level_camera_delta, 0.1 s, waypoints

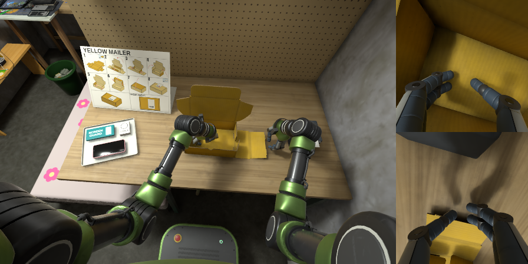R 340 801 428, -7 100 1, 27 3 -96, 16, tips 0 -17 145, 12 16 147, -12 16 147. L 32 807 443, -1 98 20, 99 -3 16, 30, tips 0 24 146, 12 -23 147, -12 -25 146. Base. Camera 829, 0 85 52, 100 0 0

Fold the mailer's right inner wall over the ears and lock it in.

R489511501499501496499t500500500i500500500m500500500 L495521498500500498503t500500500i500501500m500496505 B500500500
